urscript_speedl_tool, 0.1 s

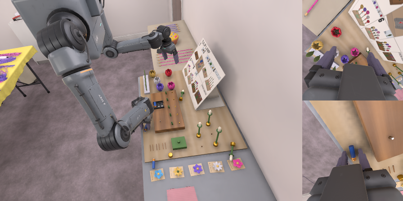R -157 900 638, 0 100 0, 98 0 -21, 34. L 42 713 1047, 17 99 3, 68 -10 -73, 94. Base. Camera 928, -10 72 69, 99 13 0

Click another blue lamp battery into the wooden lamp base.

speedl(in_tool([0.001, 0.001, 0.003, 0.00, 0.00, 0.00]), a=5) # right
rq_move(255) # right
speedl(in_tool([0.000, 0.000, 0.000, 0.00, 0.00, 0.00]), a=5) # left
rq_move(0) # left
set_base([0.000, 0.000, 0.00])
